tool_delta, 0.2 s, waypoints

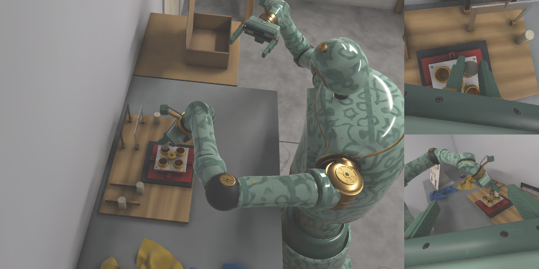R 206 908 1178, -52 12 -84, -85 1 53, 110. L -56 1113 942, -51 82 26, 46 0 89, 22. Camera 1234, 4 75 65, 100 -6 0

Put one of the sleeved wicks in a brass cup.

R500500500 L496501504500501500478
